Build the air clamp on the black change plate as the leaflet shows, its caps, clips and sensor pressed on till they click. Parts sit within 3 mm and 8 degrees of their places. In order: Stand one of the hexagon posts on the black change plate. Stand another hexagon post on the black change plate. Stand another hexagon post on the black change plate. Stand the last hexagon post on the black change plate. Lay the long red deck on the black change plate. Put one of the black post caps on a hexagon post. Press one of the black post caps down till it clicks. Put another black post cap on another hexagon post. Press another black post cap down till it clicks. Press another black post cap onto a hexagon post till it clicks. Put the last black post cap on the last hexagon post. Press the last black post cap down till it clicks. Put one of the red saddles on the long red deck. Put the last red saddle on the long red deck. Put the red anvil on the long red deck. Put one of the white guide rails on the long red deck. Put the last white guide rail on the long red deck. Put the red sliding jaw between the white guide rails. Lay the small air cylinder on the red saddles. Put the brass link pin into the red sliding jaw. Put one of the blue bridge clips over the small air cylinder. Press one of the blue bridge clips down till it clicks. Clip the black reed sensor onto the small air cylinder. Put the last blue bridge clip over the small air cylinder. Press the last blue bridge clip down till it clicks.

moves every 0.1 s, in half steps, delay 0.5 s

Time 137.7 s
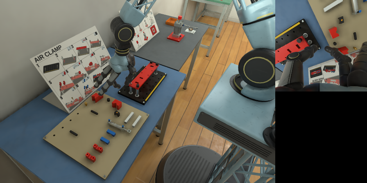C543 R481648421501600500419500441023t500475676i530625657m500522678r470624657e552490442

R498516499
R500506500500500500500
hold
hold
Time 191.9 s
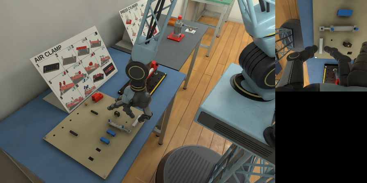C543 R504660382502600500413502550017t500478675i530625657m500519677r470623658e538481377

Rm500503501
Rt500499500
hold
hold
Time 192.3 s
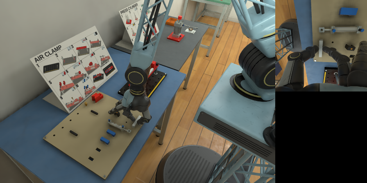C543 R504665381502600500413502550009t500481675i530620661m500514676r470620661e533484378

Rt500502500m500499500
Rt500505500m500495500
Rt500505500
Rt500505500m500495500
Rt500501500m500495500
Rt500502499i500499501m500497499r500500501
Rt500505498i500495505m500493497r500496504
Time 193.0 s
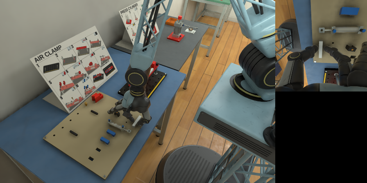C543 R504666381502600500413502550016t500479676i530625657m500519678r470624657e532485378

Rt500508497i500493506m500491496r500493506
R502496501t500507497i500493506m500491496r500493506
R502476501t500508497i500492506m500490496r500492506
R501450506i500492506r500492506
